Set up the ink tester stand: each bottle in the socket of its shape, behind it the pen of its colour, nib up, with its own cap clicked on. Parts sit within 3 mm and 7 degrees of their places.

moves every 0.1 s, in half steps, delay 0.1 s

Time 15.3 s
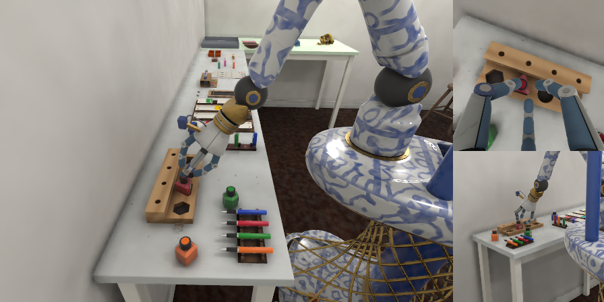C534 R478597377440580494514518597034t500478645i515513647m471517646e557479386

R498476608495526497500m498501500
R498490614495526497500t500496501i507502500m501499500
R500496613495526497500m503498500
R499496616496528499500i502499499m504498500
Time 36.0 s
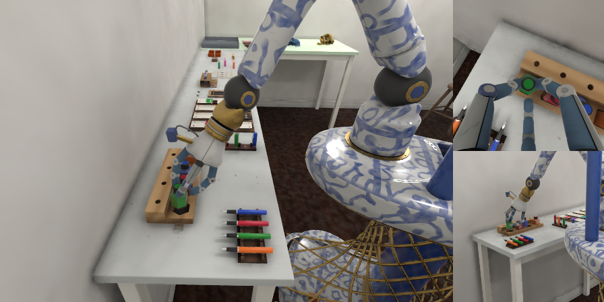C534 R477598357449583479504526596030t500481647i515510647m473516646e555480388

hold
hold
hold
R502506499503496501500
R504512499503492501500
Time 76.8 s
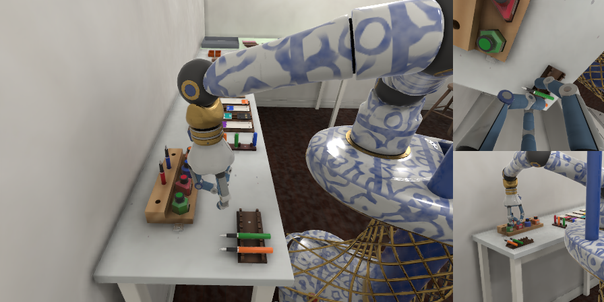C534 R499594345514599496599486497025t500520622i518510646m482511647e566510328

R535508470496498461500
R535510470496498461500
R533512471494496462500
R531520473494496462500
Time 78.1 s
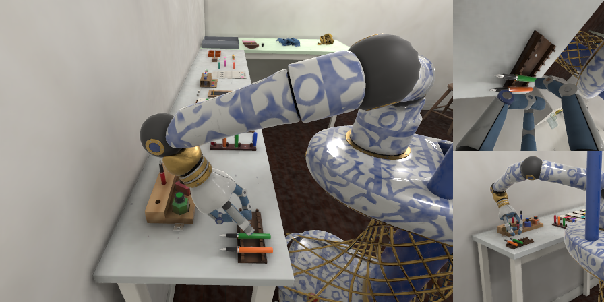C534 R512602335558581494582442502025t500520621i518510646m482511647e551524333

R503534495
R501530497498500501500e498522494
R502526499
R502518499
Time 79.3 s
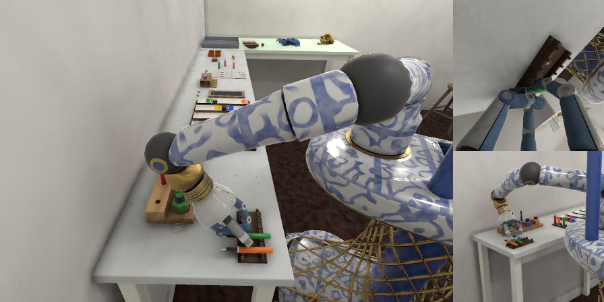C534 R512611334557582493582443503020t500520621i515508647m486508647e550529332

Ri498499500
Ri497499500m502499499
Ri496498500m503499499
Ri495498499m504498498
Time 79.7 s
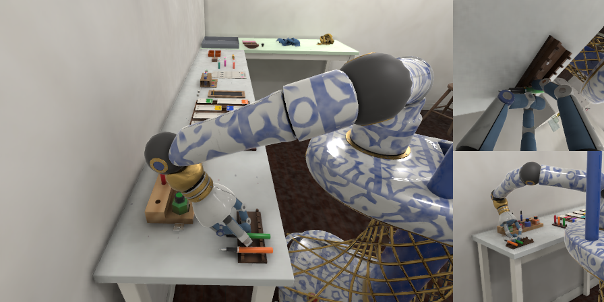C534 R512611334558582493582443503017t500520622i513507647m487507647e550529332

Ri495498498m505498498
Ri495498497
Rm506498498
hold
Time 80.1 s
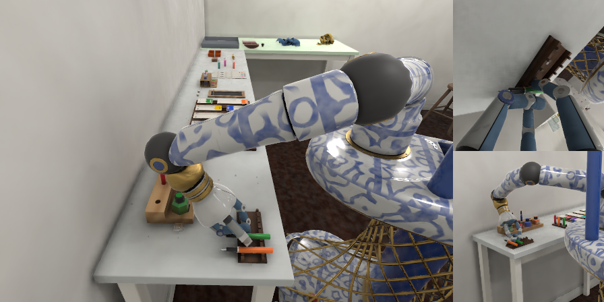C534 R512611334558582493582443503016t500520621i511506647m488507647e550529332

R500498500
R500484500
R500468500501500502500
R496454501501500510500
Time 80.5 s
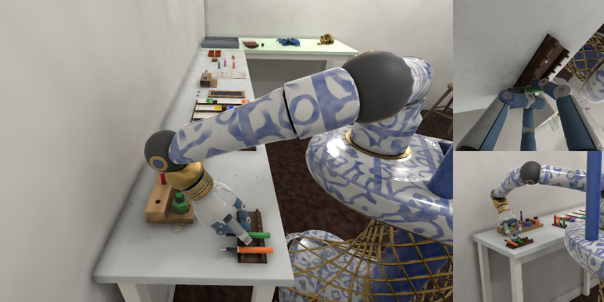C534 R512609334557582493582443503015t500520622i512506647m488506647e551529332

R495448504505502522500
R490450507507504529500
R486456509506504534500
R480464510506504534500e550464480
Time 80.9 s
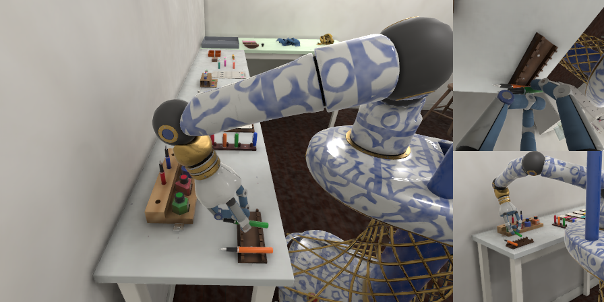C534 R510599335543590495590457499015t500520621i512505647m488506647e558519330

R476466512506506534500
R474470510506506534500
R473474513508504533500
R474478512506502525500
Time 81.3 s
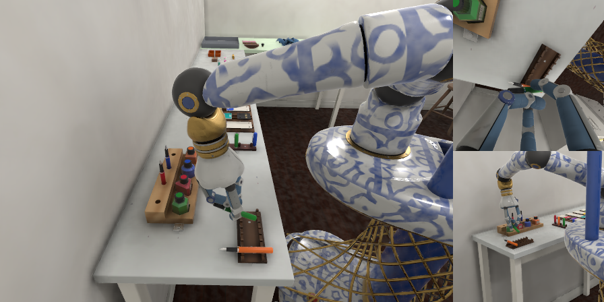C534 R504593337520598497598480494015t500520621i512505647m488506647e568512326

R478482509502502514500
R485490507502502506500
hold
hold
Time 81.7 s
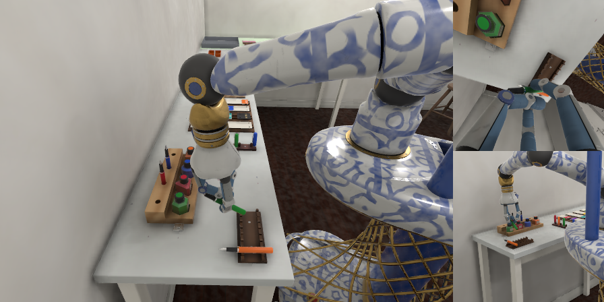C534 R500590339511599499599489492015t500520622i512505647m488506647e571509326

hold
R485476507500500508500
R468456512501500516500
R459462517502502527500e518490496
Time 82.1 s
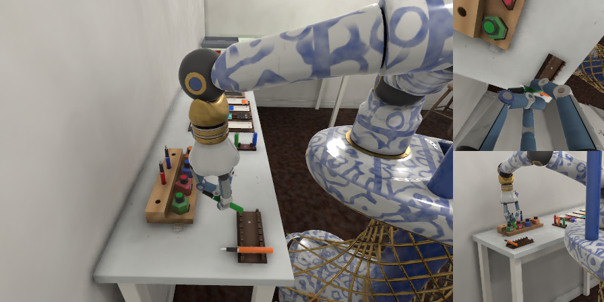C534 R498587340507600499599493492015t500520621i512505647m488506647e571509326

R458484520504502534500
R458494520506502538500
R456494520506504540500
R454496521504504541500
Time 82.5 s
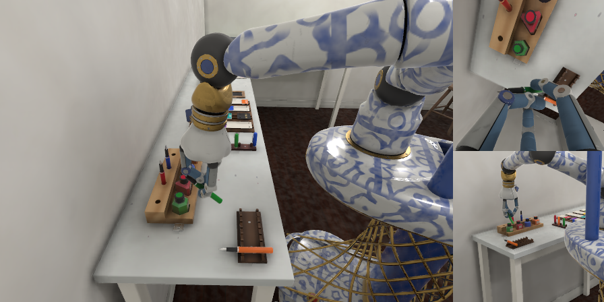C534 R489584344483599502598517491015t500520622i512505647m488506647e576507324

R456498520504504541500
R456498520506502540500e524514484
R456498520507504542500e522518483
R456500520504504541500e516518484
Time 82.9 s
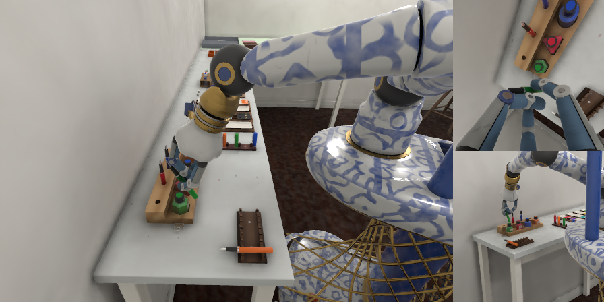C534 R478583348457590505589544490015t500520621i512505647m488506647e581509322

R459502521504504541500
R457506522506502540500
R458510520506504540500e502534485
R462520520506504538500e499566475
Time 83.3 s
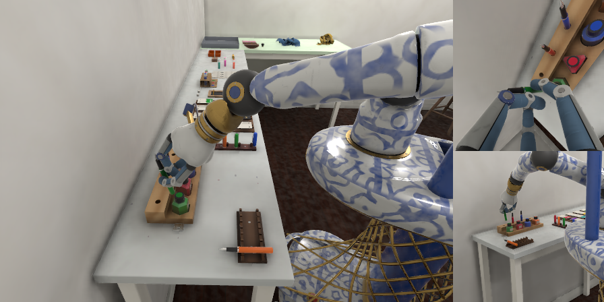C534 R468583352433574509573567489015t500520622i512505647m488506647e582512319

R468532518505504536500e502602466
R479532513503502524500
R492530507
R499520503499500504500
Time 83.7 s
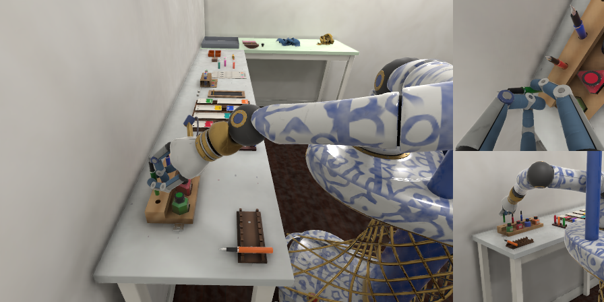C534 R462588354420559512558581490015t500520621i512505647m488506647e582528314

hold
hold
hold
R501504496498502501500
R501508489
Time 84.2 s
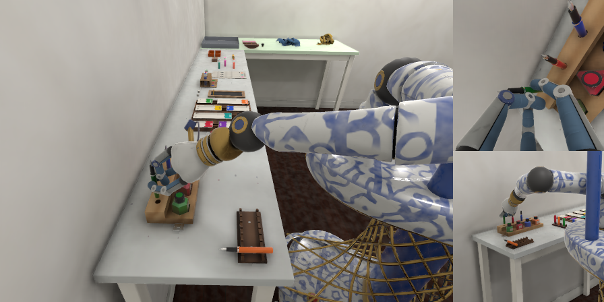C534 R462590354419558512557582489015t500520621i512505647m488506647e582532313

R501510491498502501500
R501510497
R502510499
R500510500
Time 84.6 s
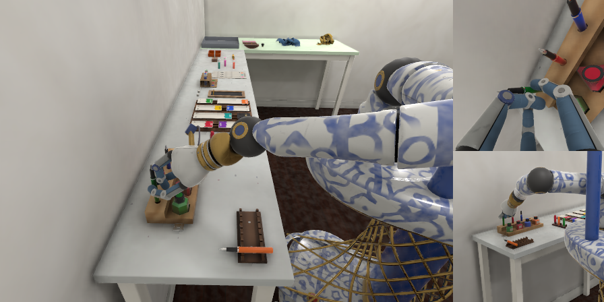C534 R462592353419558512556582488015t500520622i512505647m488506647e583533313

hold
hold
hold
hold
R500504500
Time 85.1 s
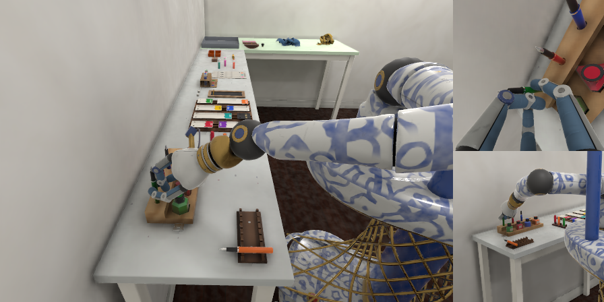C534 R462593353419558512556582488015t500520621i512505647m488506647e583534313

R500510500
R500520500
R501524502
R501522502
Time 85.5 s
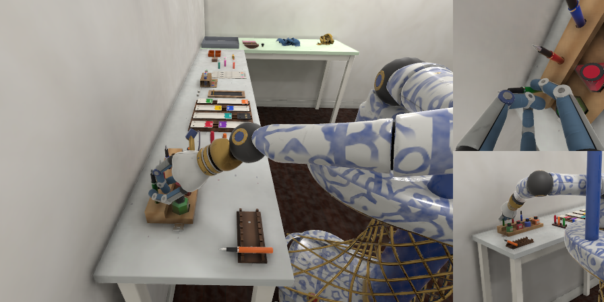C534 R462596353419558512556582488015t500520621i512505647m488506647e583536313

R500518500
R500516500
R500514500
hold
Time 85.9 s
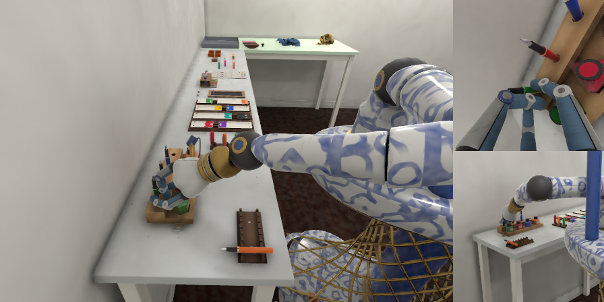C534 R462600353419558512556582488015t500520621i512505647m488506647e582540312

hold
hold
Ri507504499m493504499
hold
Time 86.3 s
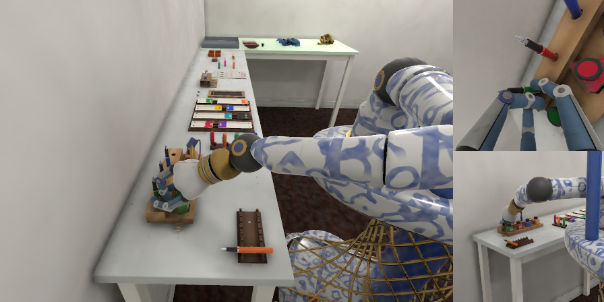C534 R462601353419558512556582488015t500520621i512505647m488505647e582541312

Ri507504499m493504499
Ri506504501m494504501
Ri502502501m498502501
Ri499501501m500501501
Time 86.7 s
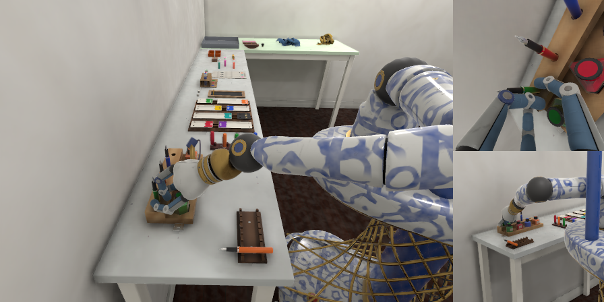C534 R462601353419558512556582488025t500520622i519509646m481509646e582541312

Rt500500499
hold
Rm501500500
hold
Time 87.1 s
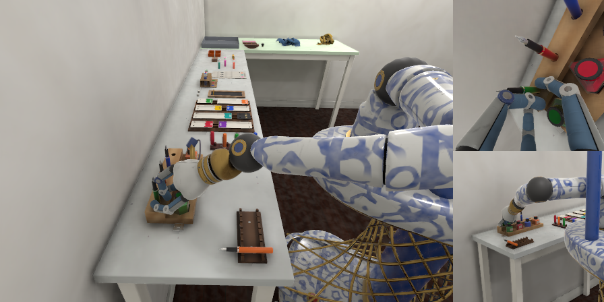C534 R462601353419558512556582488026t500520621i519510647m481510647e582541312

Rt500500501
hold
hold
hold
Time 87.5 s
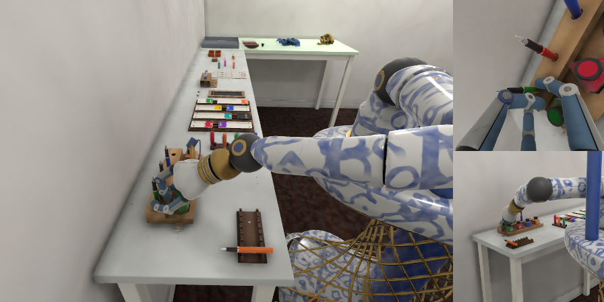C534 R462601353419558512556582488025t500520621i518510646m482511647e582541312

hold
hold
hold
hold
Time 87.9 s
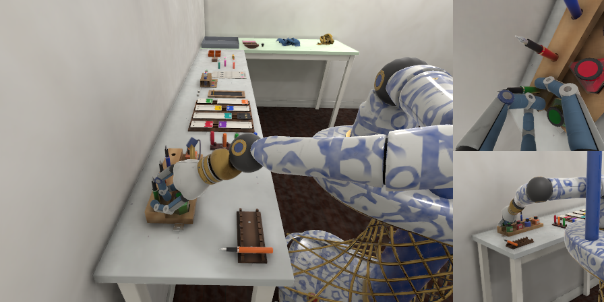C534 R462601353419558512556582488026t500520622i518510646m482510647e582541312

hold
hold
R504484501
R512466498499500498500
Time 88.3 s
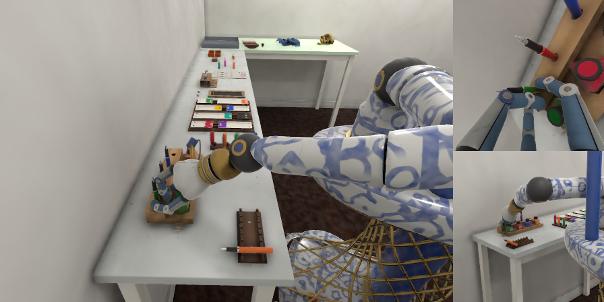C534 R462601353419558512556582488025t500520622i518510646m482510647e582541312

R527452493498498494500e520436502
R539450492498498486500e524410509
R540460487499498475500e506372532
R534472481498498467500e485350557
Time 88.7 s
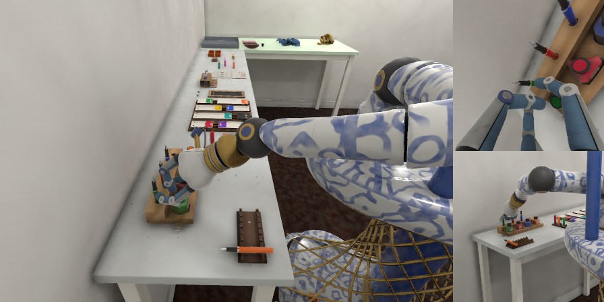C534 R467593352422561511560579488026t500520622i518510646m482511647e586529313

R530482474497496463500e479374561
R531488471496496461500
R534494475496496461500
R535500478496496461500
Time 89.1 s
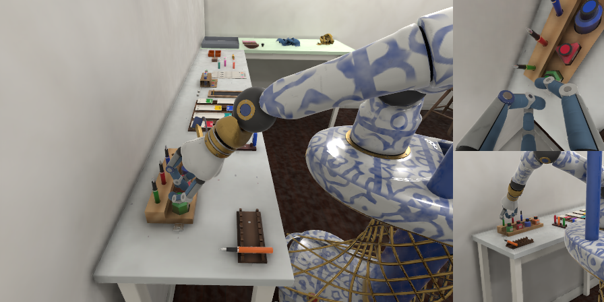C534 R475589348439579508578561488025t500520622i518510646m482511647e584505323

R535502478496496461500
R536502476498496461500
R536504476498498461500
R536504476498498459500
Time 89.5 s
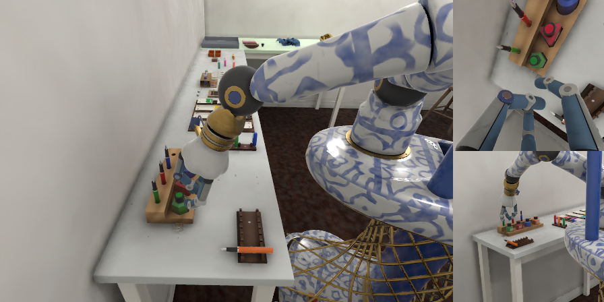C534 R483589343462592506592538489025t500520622i518510646m482511647e582505324

R536504476496496459500
R536504476496496459500e466514506
R536504476496496459500e466530498
R536506476496496461500e467540494
